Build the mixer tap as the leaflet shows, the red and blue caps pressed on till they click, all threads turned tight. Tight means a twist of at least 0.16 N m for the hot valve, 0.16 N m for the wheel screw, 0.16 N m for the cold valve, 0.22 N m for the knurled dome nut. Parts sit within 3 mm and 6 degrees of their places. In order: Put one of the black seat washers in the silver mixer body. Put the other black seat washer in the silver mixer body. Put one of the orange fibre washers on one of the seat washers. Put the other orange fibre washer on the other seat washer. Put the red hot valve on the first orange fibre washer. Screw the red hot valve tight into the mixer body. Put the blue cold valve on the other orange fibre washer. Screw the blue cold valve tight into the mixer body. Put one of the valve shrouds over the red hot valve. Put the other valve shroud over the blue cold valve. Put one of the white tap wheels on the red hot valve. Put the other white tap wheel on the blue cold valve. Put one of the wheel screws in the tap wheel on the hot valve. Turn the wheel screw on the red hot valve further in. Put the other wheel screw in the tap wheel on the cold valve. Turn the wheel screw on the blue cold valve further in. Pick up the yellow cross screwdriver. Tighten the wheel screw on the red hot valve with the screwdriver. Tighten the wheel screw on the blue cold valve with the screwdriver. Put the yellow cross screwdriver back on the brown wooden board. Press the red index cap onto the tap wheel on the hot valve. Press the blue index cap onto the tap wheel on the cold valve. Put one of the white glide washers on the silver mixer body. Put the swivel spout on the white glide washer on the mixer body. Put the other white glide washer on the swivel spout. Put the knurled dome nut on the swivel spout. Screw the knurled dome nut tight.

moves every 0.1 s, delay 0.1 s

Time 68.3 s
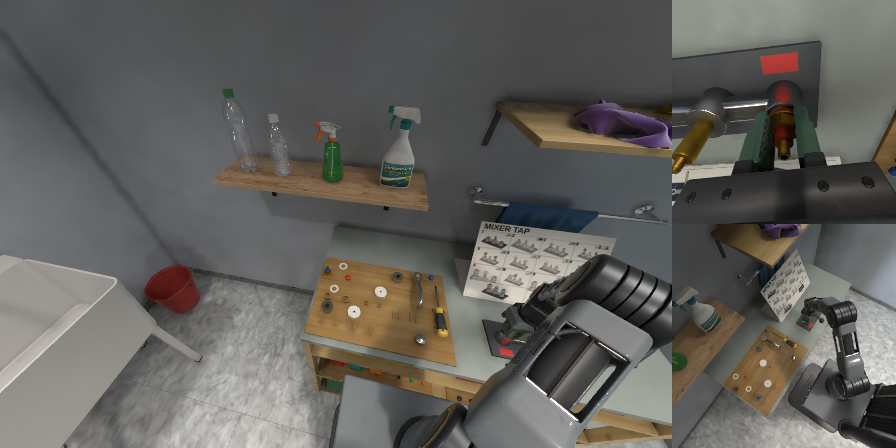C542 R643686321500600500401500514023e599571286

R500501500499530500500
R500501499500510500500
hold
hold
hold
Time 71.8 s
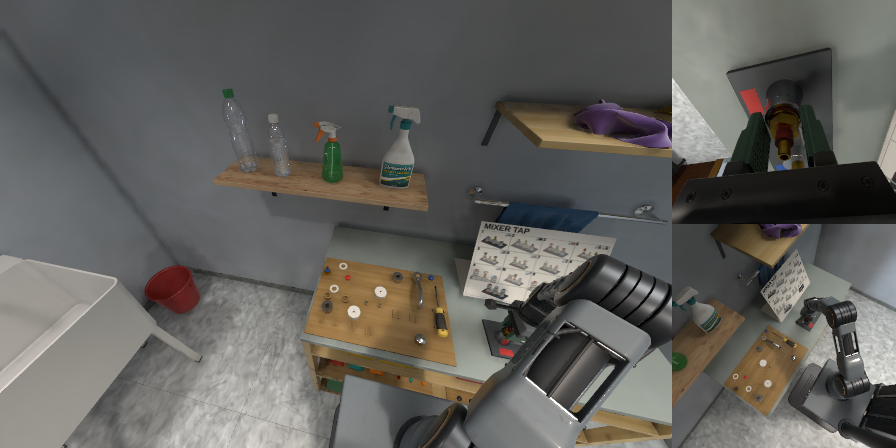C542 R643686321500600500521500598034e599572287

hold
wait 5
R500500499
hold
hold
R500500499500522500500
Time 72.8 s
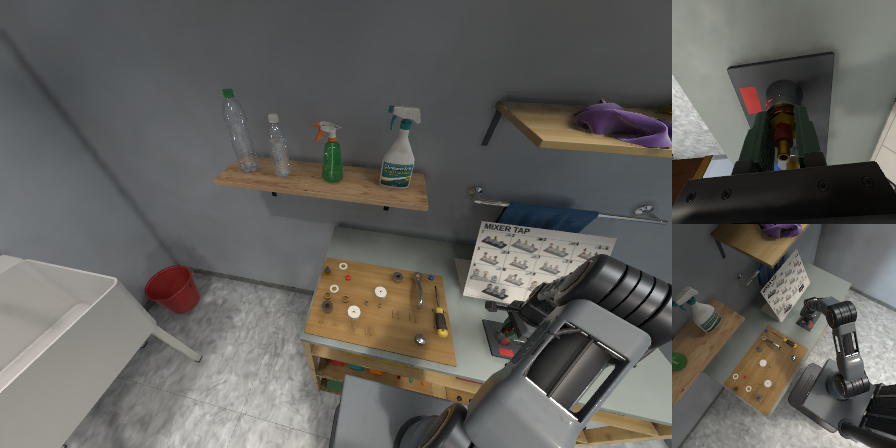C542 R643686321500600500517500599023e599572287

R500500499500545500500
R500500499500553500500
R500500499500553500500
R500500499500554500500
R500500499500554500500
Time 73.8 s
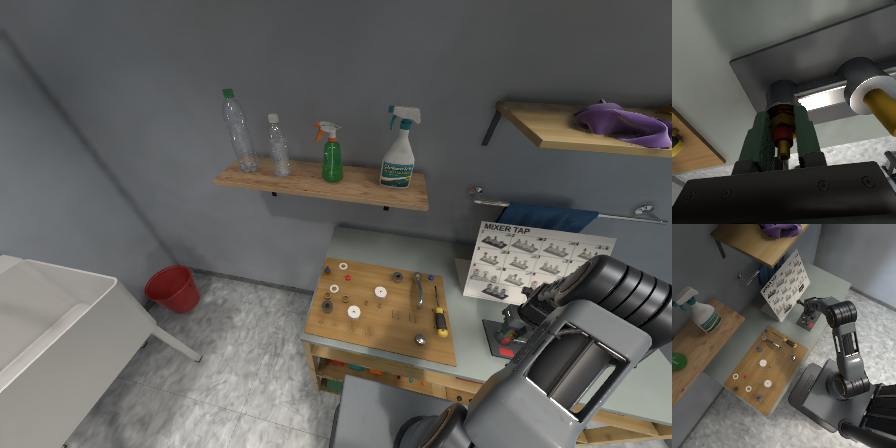C542 R643686321500600501591500458023e599572286

R500500499499553500500
R500500499499553500500
R500500499499553500500
R500500499499553500500
R500500498499554500500
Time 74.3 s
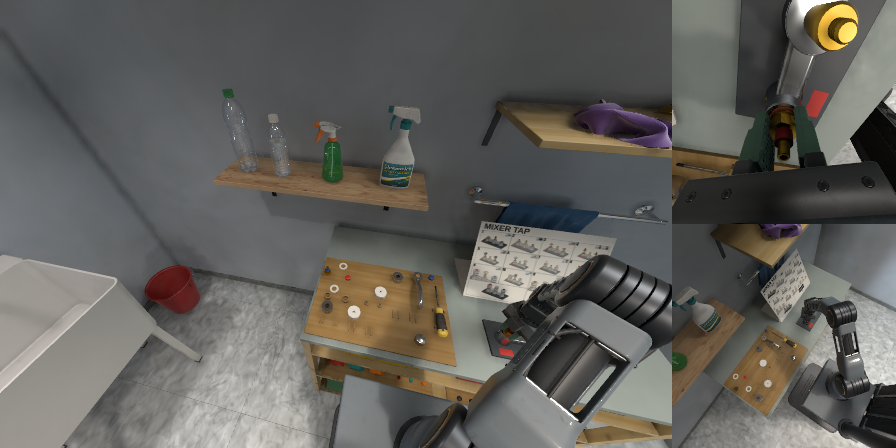C542 R643686321500600501513501401023e599572286

R500500498499554500500
R500500498499553501500
R500500499499553501500
R500500499499553501500
R500500499499553501500
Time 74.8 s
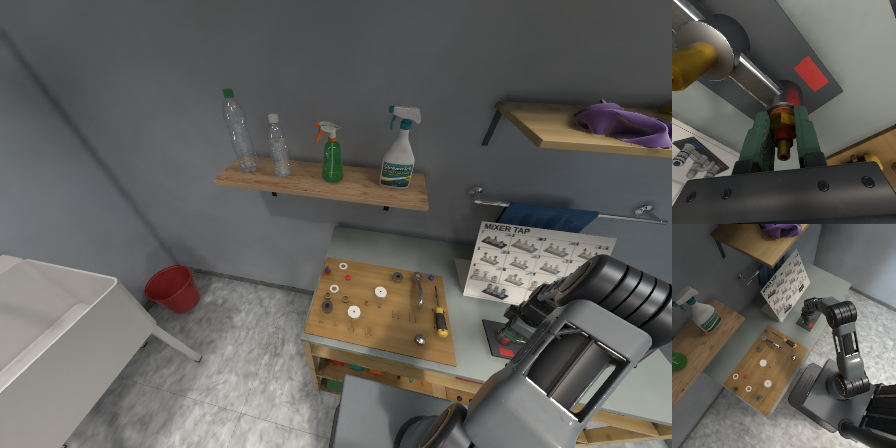C542 R643686321501600501423501436023e599572286

R500500498499553501500
R500500498499553501500
R500500498499553501500
R500500498499554501500
R500500499499550501511
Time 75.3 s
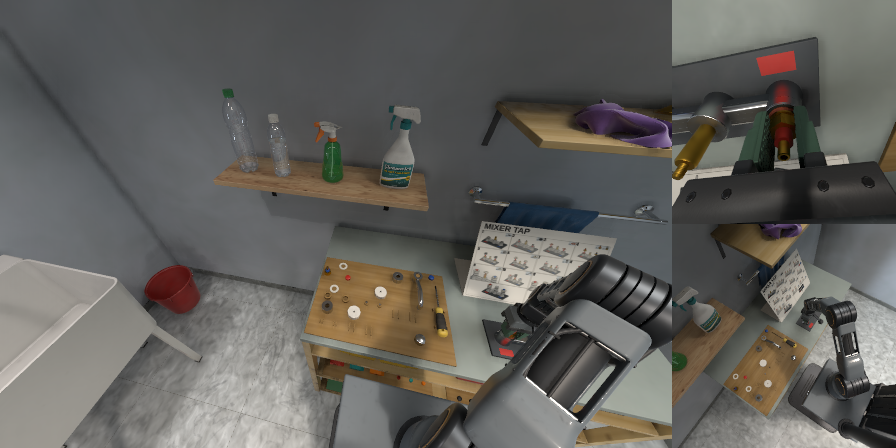C542 R643686321501600500405501531023e599572286

R500500499500531501500
hold
hold
hold
hold
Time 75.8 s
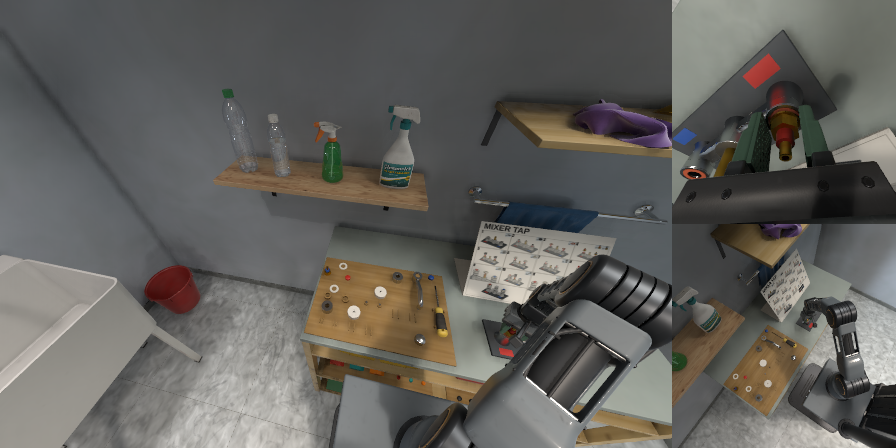C542 R643686321500600500423500564032e599572287

R500500500500496500500
R500500500500478500500
R500500500500458500500
R500500500500449500500
R500500500500448500500
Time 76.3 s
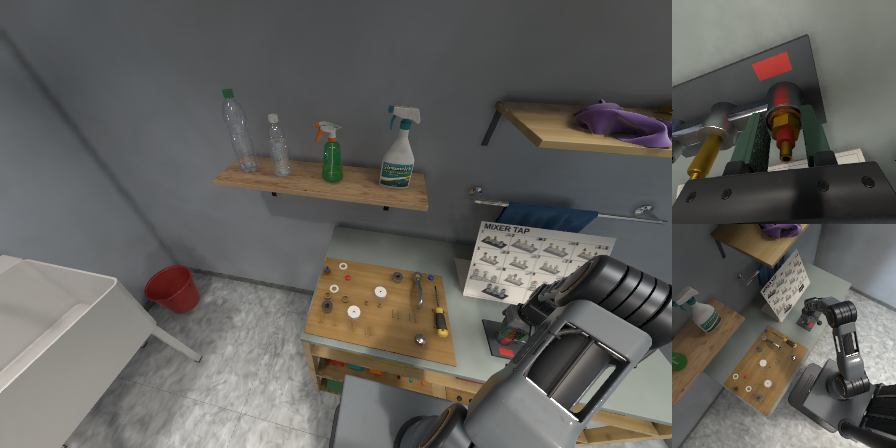C542 R643686321500600500407500536034e599572287

R500500500500448500500
R500500500500447500500
R500500500500447501500
R500500500500448501500
R500500500500448500500
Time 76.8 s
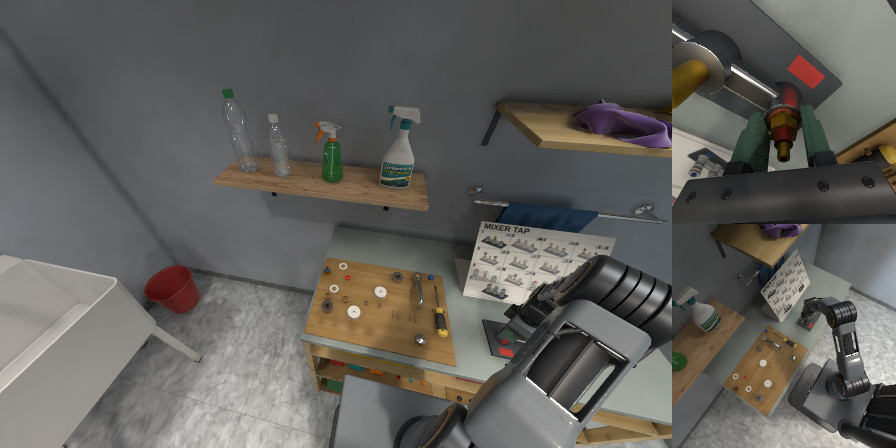C542 R643686321500600500425500433034e599572287

R500499500501447500500
R500499500501447500500
R500500500500447500500
R500500500500447500500
R500500500500448501500
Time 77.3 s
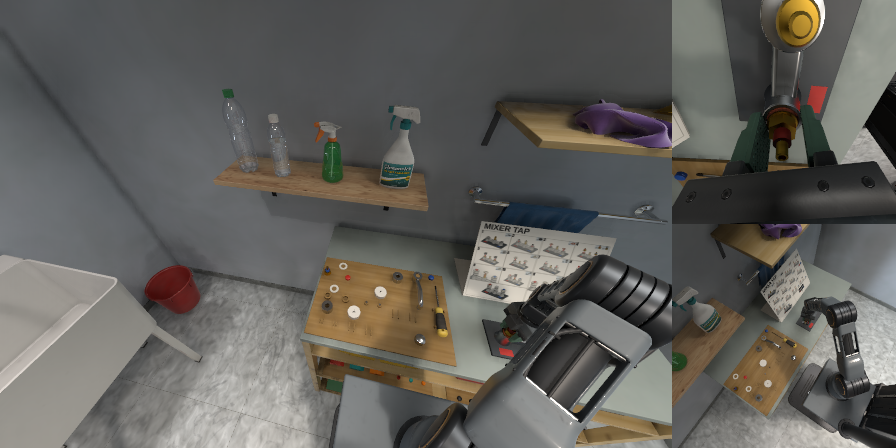C542 R643686321500600500516500401034e599572287

R500500500500448500500
R500500500500447500500
R500500500500447500500
R500500500500448500500
R500500500500448500500
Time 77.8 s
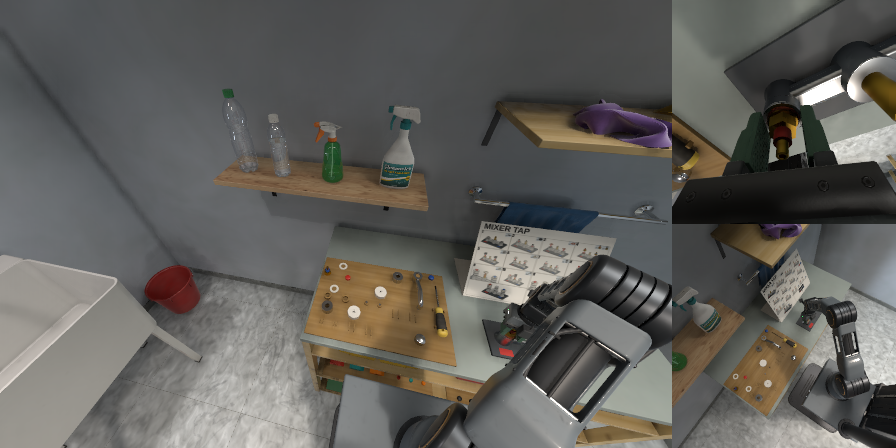C542 R643686321500600500592500460034e599572287

R500500500500447500500
R500500500500447501500
R500500500500448501500
R500500500501448500500
R500500500501447500500
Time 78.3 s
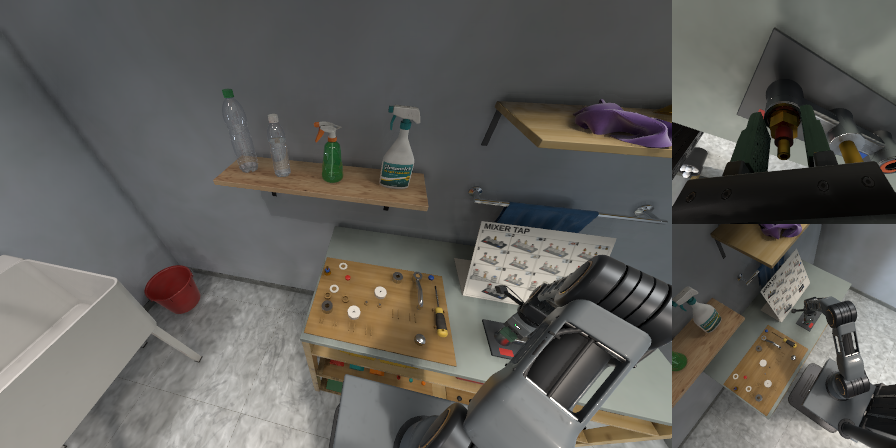C542 R643686321500600500584500555034e599572287

R500500500500447500500
R500500500500451500479
R500500500500467500500
R500500500500485500500
R500500500500495500500
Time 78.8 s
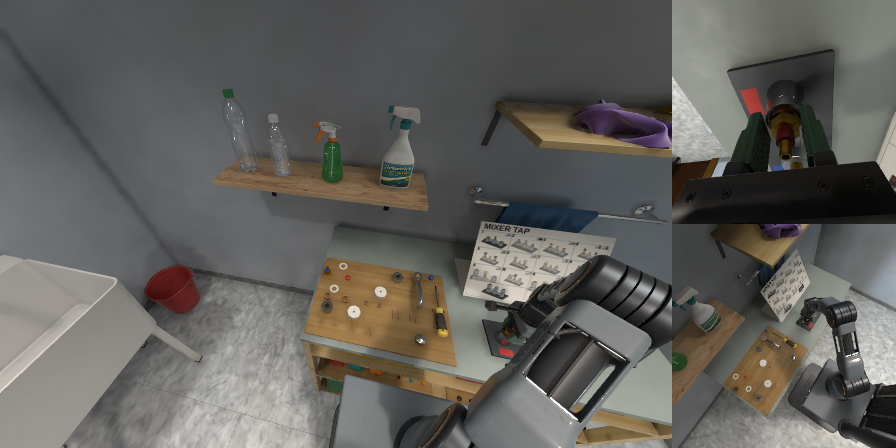C542 R643686321500600500519500598034e599572287

hold
R499500499500500500500
hold
hold
hold
R500500499500523500500
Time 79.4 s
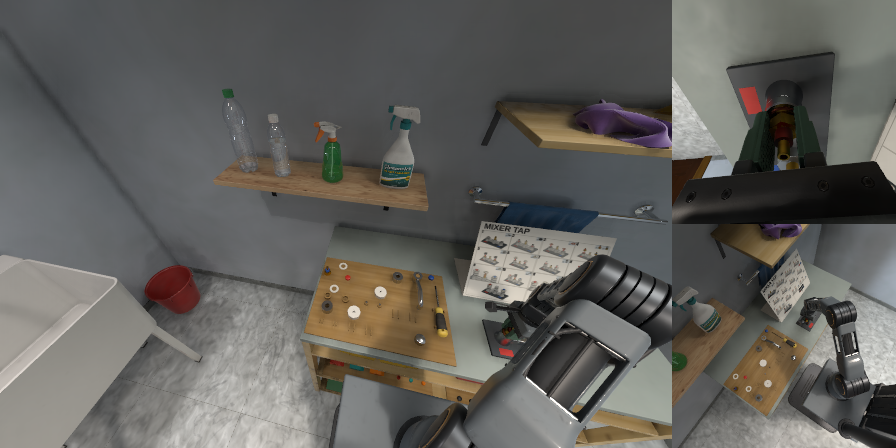C542 R643686321500600500517500599023e599572287

R500500499500545500500
R500500499500553500500
R500500499499553500500
R500500499499553500500
R500500499499554500500
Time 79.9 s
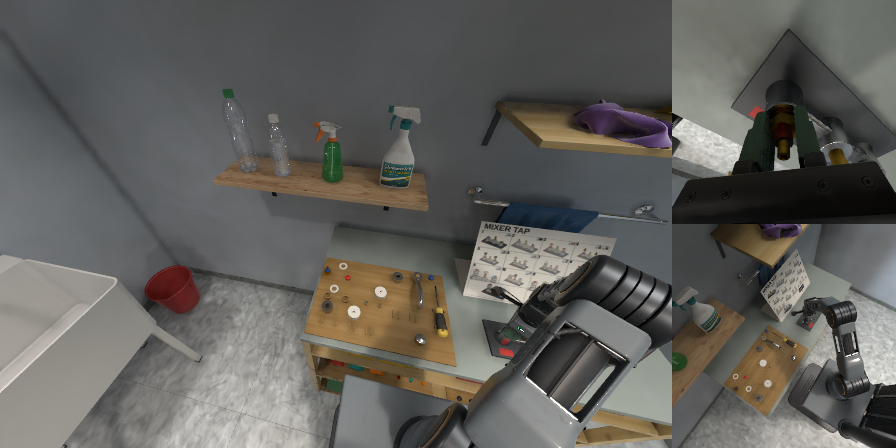C542 R643686321500600500584500554023e599572287

R500500499499553500500
R500500499499553500500
R500500499499553500500
R500500499499553500500
R500500499499553500500
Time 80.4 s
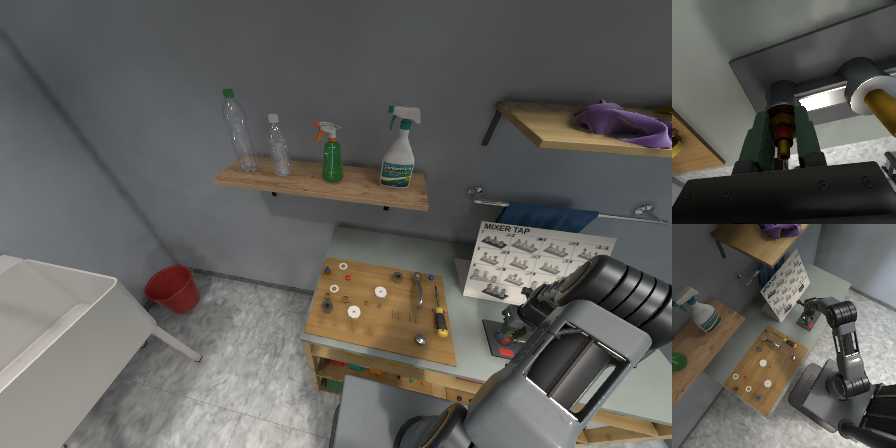C542 R643686321500600501591500458023e599572286

R500500499499553500500
R500500499499553500500
R501500499499553500500
R501500499499553501500
R501500499499554501500
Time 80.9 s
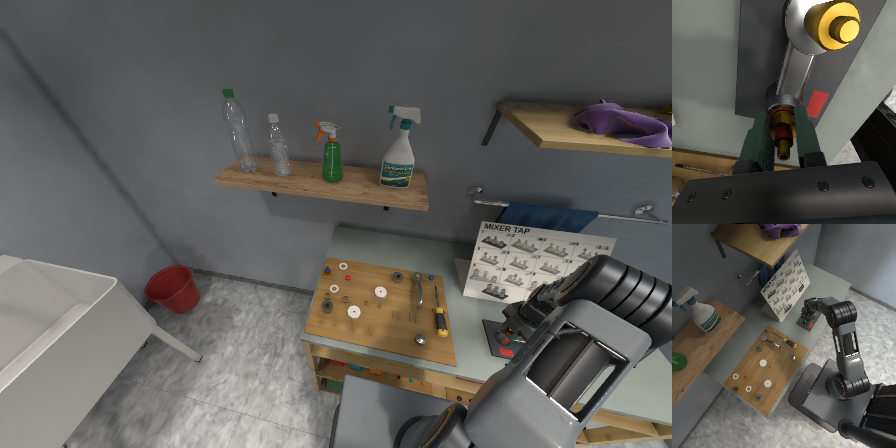C542 R643686321501600501513501401023e599572287

R501500499499553500500
R501500499499553500500
R501500498499553500500
R501500498499553500500
R500500498499553501500
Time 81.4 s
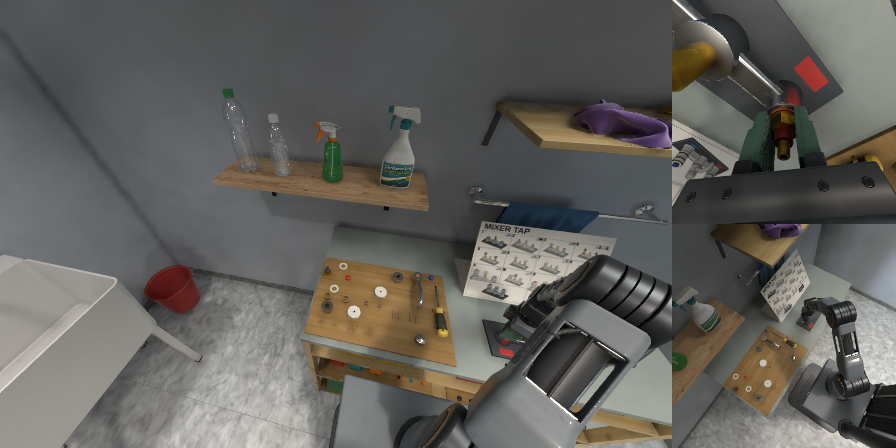C542 R643686321501600501423501436023e599572287

R500500498499553501500
R500500498499553500500
R500500498499554500500
R500500498499553501500
R500500498499549501511
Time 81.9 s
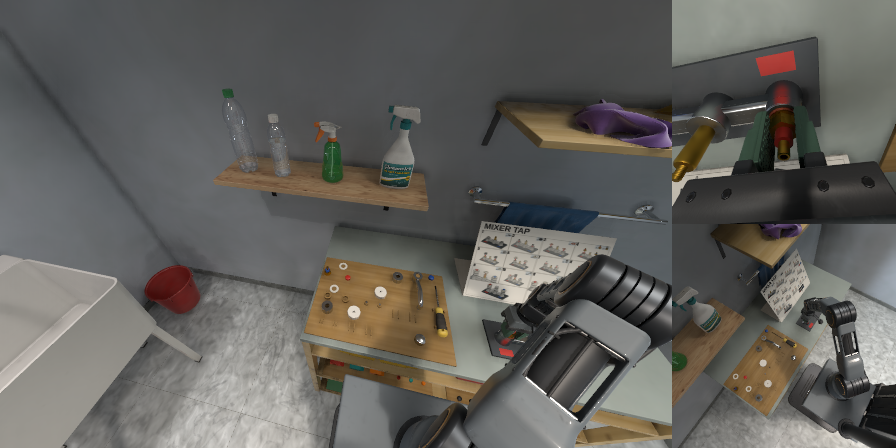C542 R643687321501600500405500531023e599572287

R500500498499531501500
hold
R500500499500502500500
R500500500500497500500
R500500500500478500500
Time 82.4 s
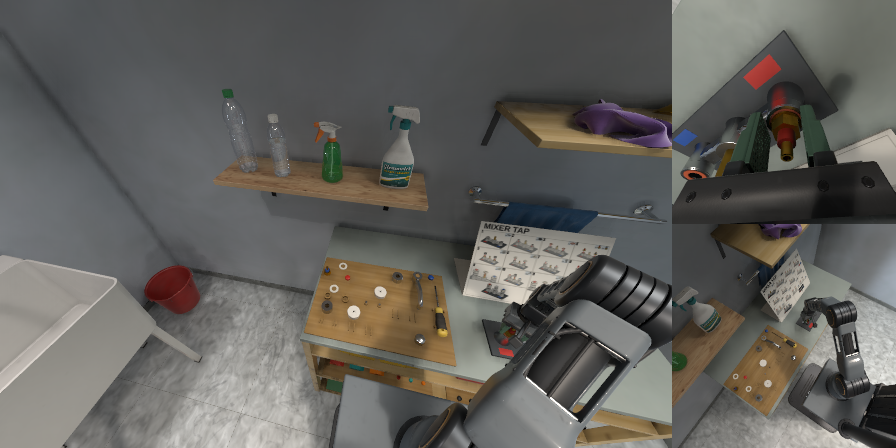C542 R643687321500600500423500564034e599572287

R500500500500459500500
R500500500500450500500
R500499501500449501500
R500500500500449501500
R500500500500449500500
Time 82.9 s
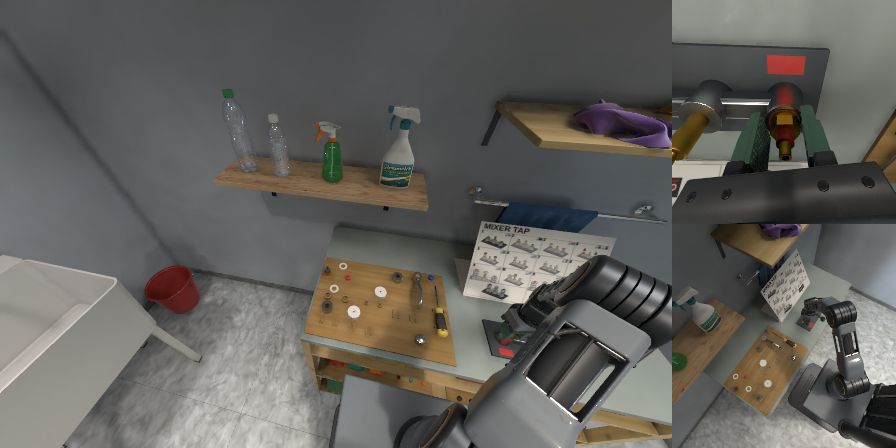C542 R643686321500600500401500489034e599572287

R500500500501449500500
R500500500501449500500
R500500500500449500500
R500500500500449500500
R500500500500450500500
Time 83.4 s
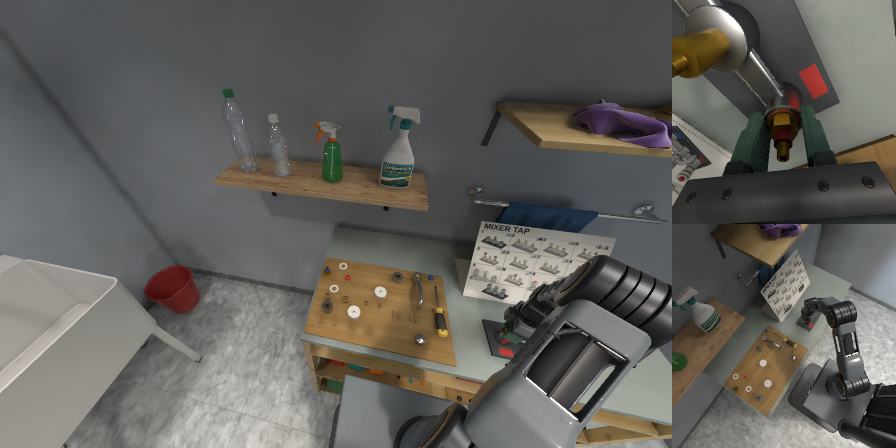C542 R643687321500600500453500412034e599572287

R500500500500450500500
R500500500500449501500
R500500500500449501500
R500500500500449500500
R500500500500452500479
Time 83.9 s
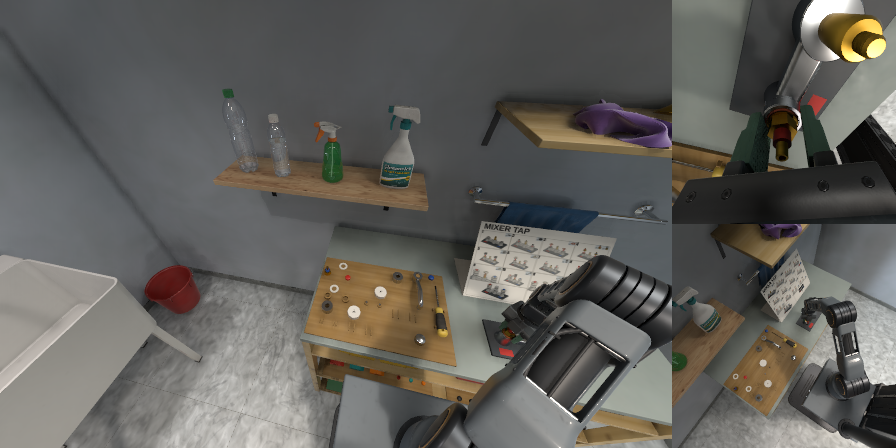C542 R643687321500600500545500411034e599572287

R500499500500468500500
R500500500500485500500
R500500500500495500500
hold
R500500499500500500500
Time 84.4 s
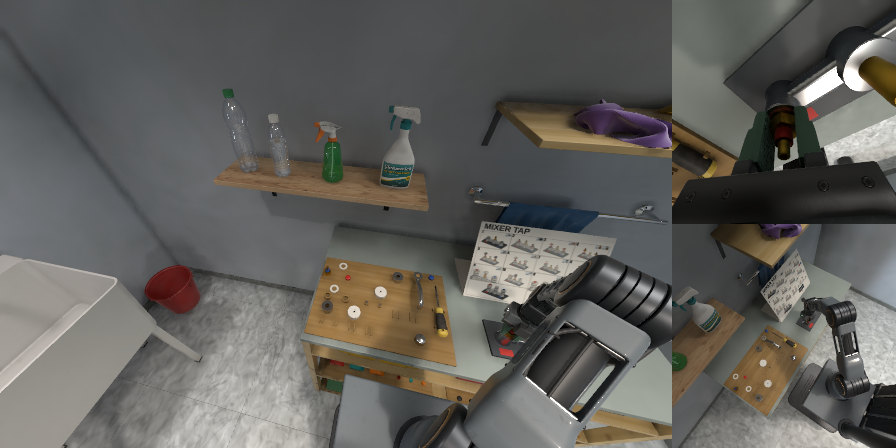C542 R643686321500600500577500436023e599572287

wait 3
R500500499500520500500
R500500499500540500500
R500500499500547500500
R501500499500547500500
R501500499500548500500
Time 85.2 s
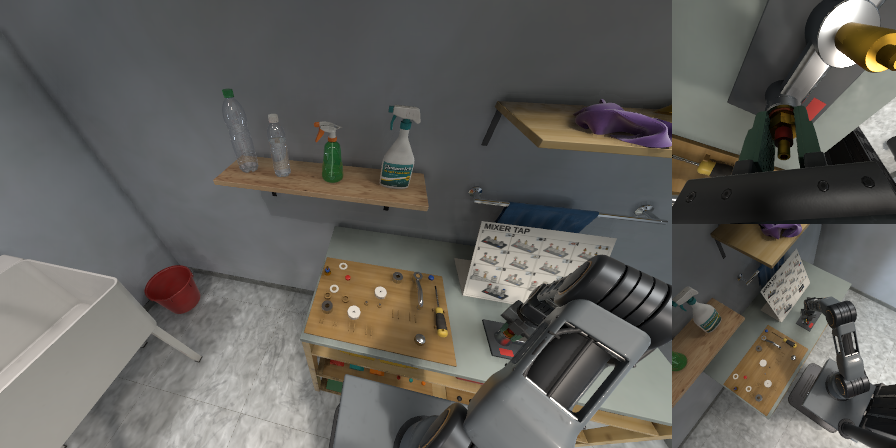C542 R642686321500600500541500409023e599572287

R501500499499548500500
R501500499499547500500
R501500499499548500500
R501500498499548500500
R501500498499548500500
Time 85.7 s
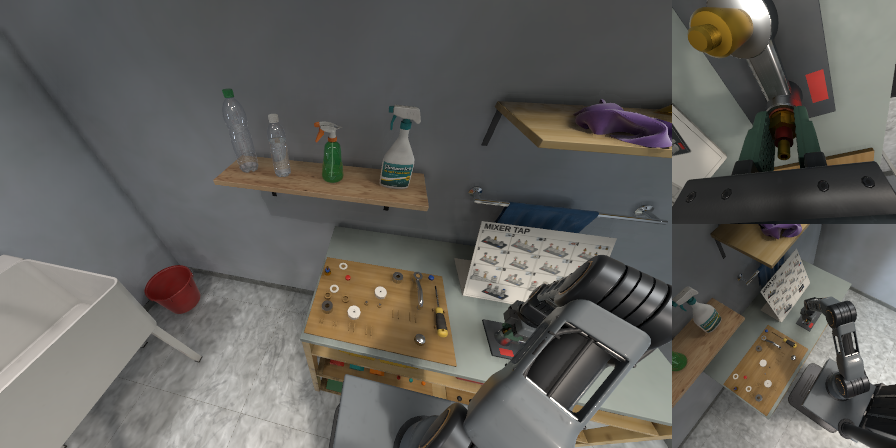C542 R643687321500600501456500410023e599572287

R501500498499548500500
R500500498499545500500
R500500498499532500500
R500500498499519500500
R500500498499513500500
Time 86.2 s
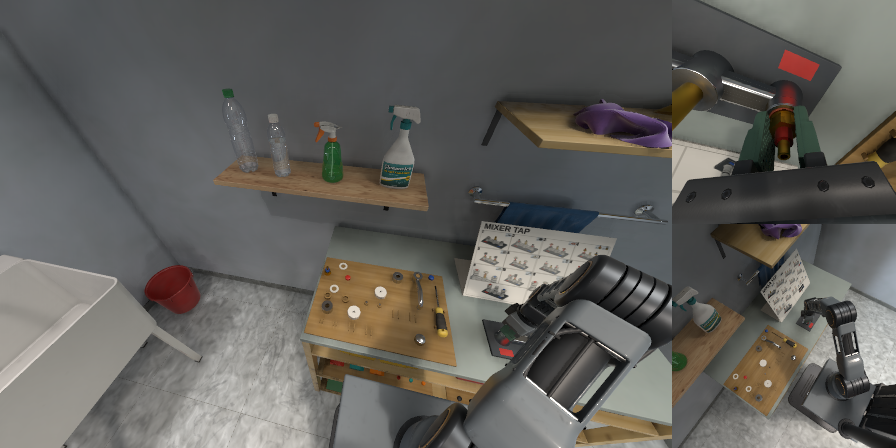C542 R643687321500600501405501468023e599572287

R500500498499512500500
R500500498499512500500
R500500498499512500500
R500500498499510500500
R500500498499507500500
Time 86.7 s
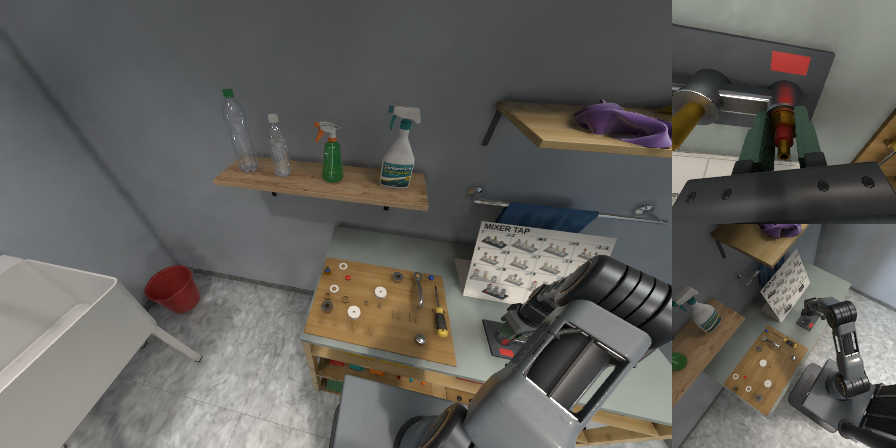C542 R643687321500600501401501487023e599572287

R500500498499505500500
R500500498499505500500
R500500498499505500500
R500500498499505500500
R500500498499505500500
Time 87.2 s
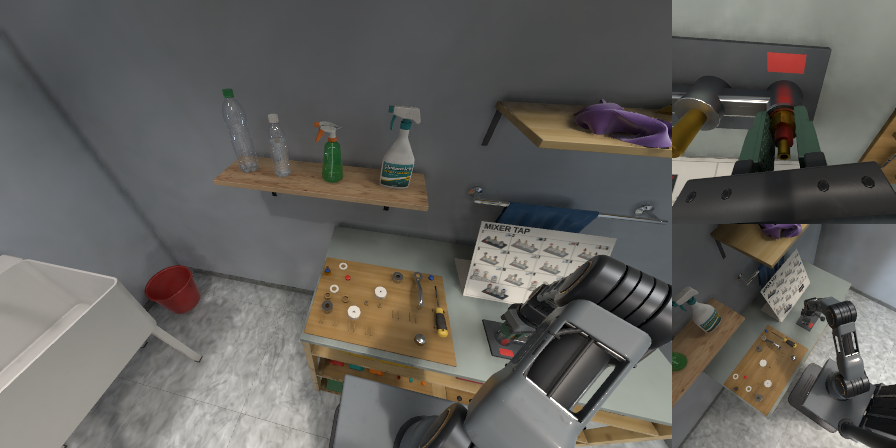C542 R643687321500600501400501497023e599572287

R500500500500499500500
hold
hold
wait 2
R500500499500499500511
hold
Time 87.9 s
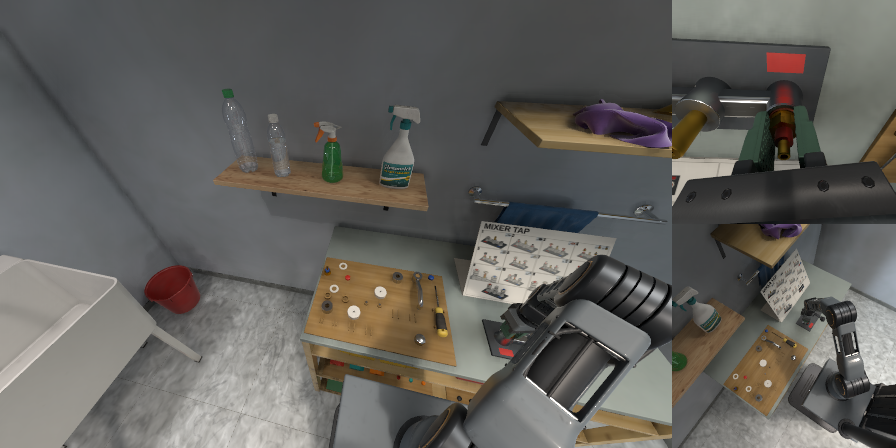C542 R643687321500600501400500498023e599572287

hold
hold
hold
hold
R500493501
R500482501
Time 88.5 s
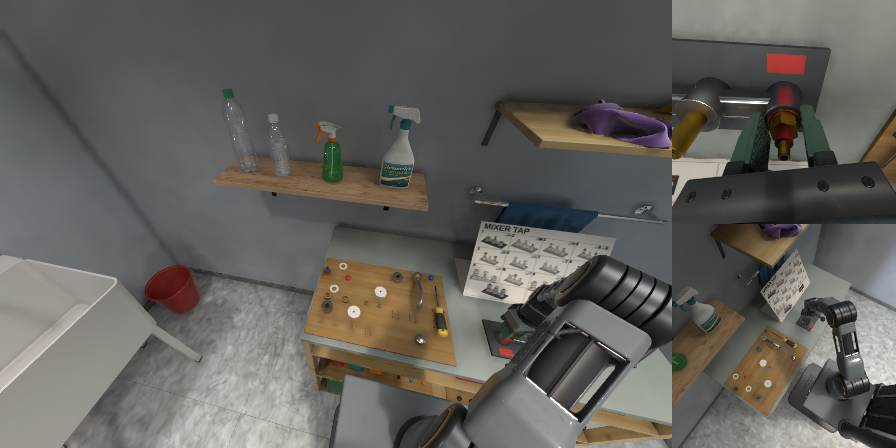C542 R643687321500600501400500497034e599572287

R498474501500498500500
R495470502500493500500
R485474506500486500500
R470482513500479500500
R458490518500474500500
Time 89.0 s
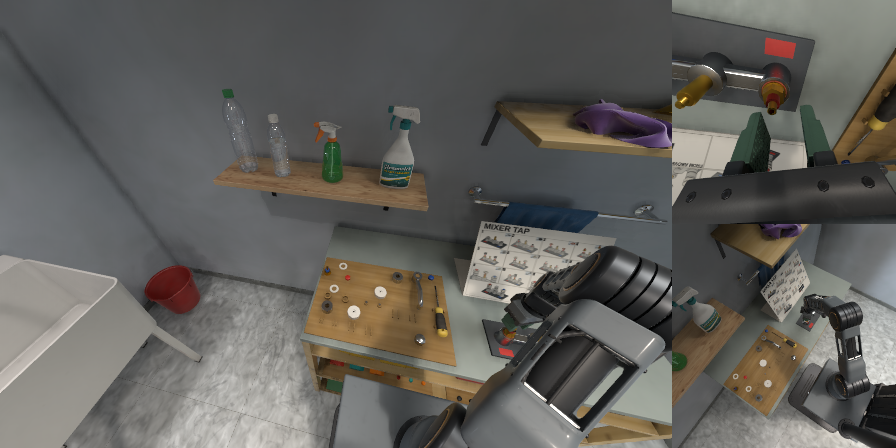C542 R638673323501600501402501482034e593564284

R453495520499471500500
R452499520499470500500
R452502521500470501500
R453502520500470501500
R452502520500470501500
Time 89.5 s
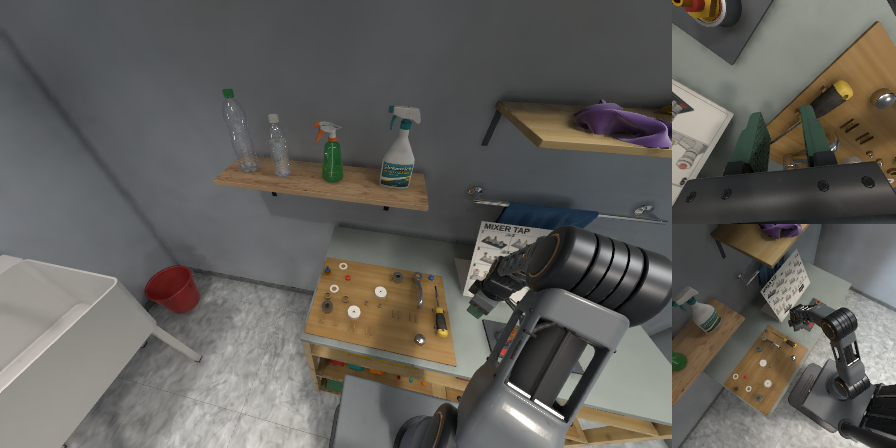C542 R612672334500600501426501433034e580558288

R452502521500471500500
R452503521500471500500
R452503520500470501500
R453503520500470501500
R453502521500470501500
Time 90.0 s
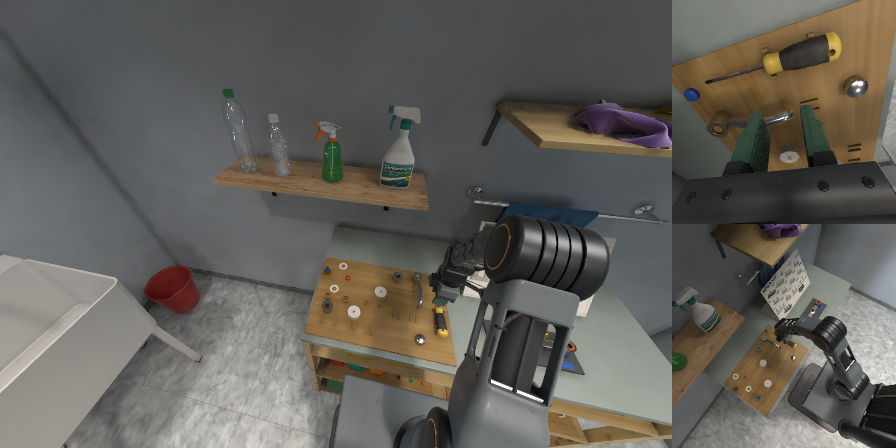C542 R586673345500600500474500403034e568558294

R452502521500470500500
R452503521500471500500
R453503521500471501500
R453502521500470501500
R452502520500470501500
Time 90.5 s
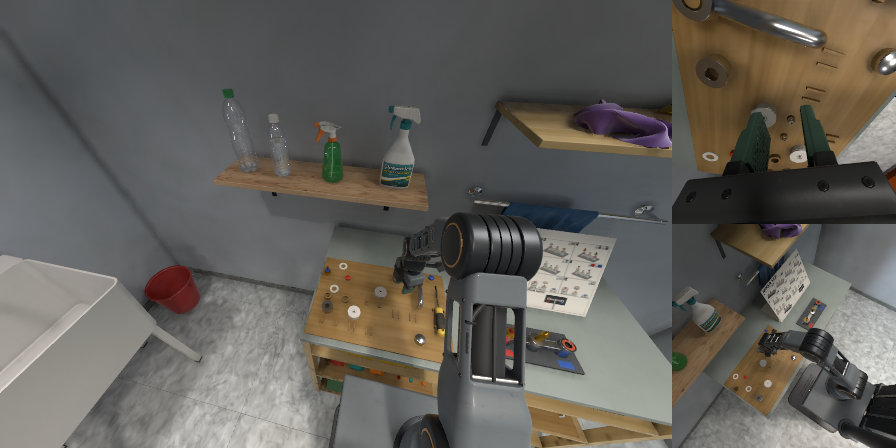C542 R559674357501600500531500405034e555560301

R452502521501471501500
R453503521501471501500
R453503521500470500500
R453502521500470500500
R452502521500470501500
